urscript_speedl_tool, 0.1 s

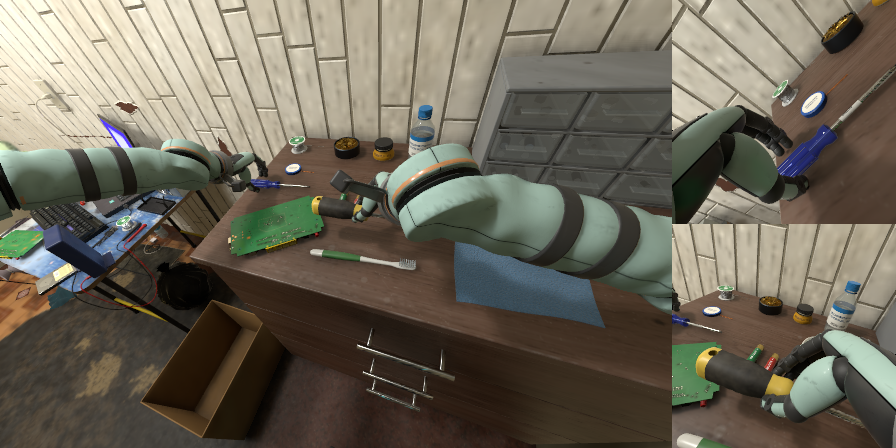R 3 292 297, -53 82 21, 37 0 93, 20, tips 13 22 104, 18 53 106, 4 55 105. L -237 351 492, 8 96 26, -26 27 -93, 33, tips 12 -17 104, 18 -63 105, 3 -63 105. Camera 369, -10 73 68, 99 13 0

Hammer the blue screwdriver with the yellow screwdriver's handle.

speedl(in_tool([0.000, 0.000, 0.000, 0.00, 0.00, 0.00]), a=5) # right
rq_move(239) # right
set_thumb([0.000, 0.000, 0.000]) # right
set_index([0.000, 0.000, 0.000]) # right
set_middle([0.000, 0.000, 0.000]) # right
speedl(in_tool([0.000, 0.000, 0.000, 0.00, 0.00, 0.00]), a=5) # left
rq_move(175) # left
set_thumb([0.000, 0.000, 0.000]) # left
set_index([0.000, 0.000, 0.000]) # left
set_middle([0.000, 0.000, 0.000]) # left
